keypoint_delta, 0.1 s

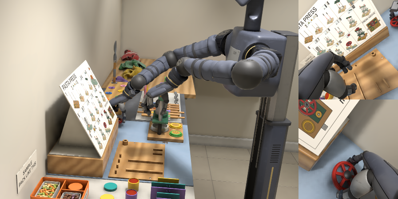R -130 690 1763, 0 100 1, -100 0 6, 78, tips 16 4 125, 24 97 127, 6 95 125, -10 40 61, -21 40 56. L 55 518 1429, 1 100 0, 100 -1 -6, 35, tips 15 -22 124, 24 -72 126, 7 -72 125, -10 -41 66, -22 -39 59. Base. Camera 1521, 2 31 95, 100 -6 0

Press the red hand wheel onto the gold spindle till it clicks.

R503459501485500501514500499t500518500i500495501m500487499r500500498l500500499 L500500500t500500500i499501500r500500499l500500500 B500500500
